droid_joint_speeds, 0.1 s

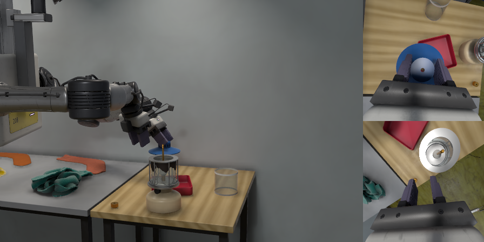R joints 92 17 -95 108 79 -70 -139, 464 57 244, 19 27 -94, 79 -61 -2, 31. L joints 22 60 -25 119 -130 68 25, 515 349 178, 61 -16 -78, -25 -97 0, 49. Torso joints 343. Base. Camera 718 -1336 562, -8 98 -18, 100 8 -1

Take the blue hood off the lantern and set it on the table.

[-0.18, 0.25, 0.18, -0.26, -0.21, 0.58, -0.71, 0.67, -0.53, 0.15, 0.15, -0.25, -0.22, -0.50, 0.15, 0.58, 0.000, 0.000, 0.000, 0.00]
